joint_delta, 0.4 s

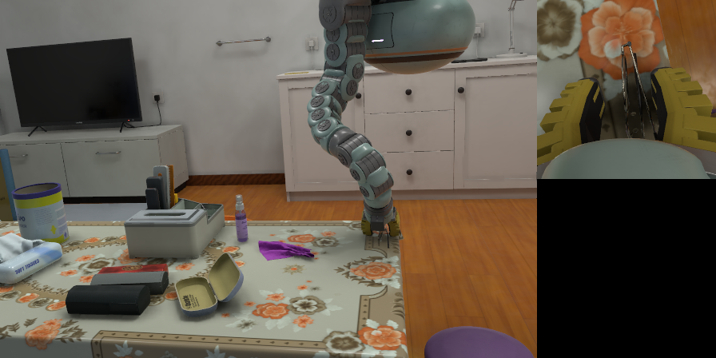R joints -99 -2 25 19 76 -33 45, 269 135 21, -43 -38 -82, -65 76 -1, 41. Torso joints 379. Camera 1171 1062 487, -51 -83 -24, -84 54 -7

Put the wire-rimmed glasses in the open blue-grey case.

R500499500502499501506470
